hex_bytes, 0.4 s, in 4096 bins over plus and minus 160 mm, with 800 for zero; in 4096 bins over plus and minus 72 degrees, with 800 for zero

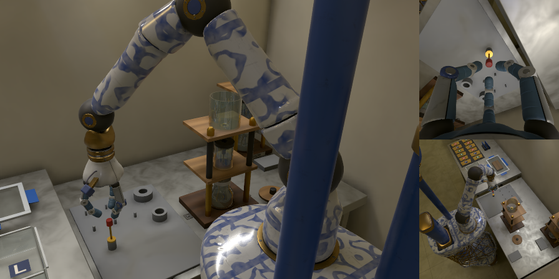R -235 545 717, 0 100 0, -81 0 58, 29, tips 0 -23 147, 20 11 146, -20 11 146. Base. Camera 676, 1 43 90, 100 -3 0

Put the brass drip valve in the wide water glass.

7F97FC86C800800800CAE800800800800800800800800800800800800
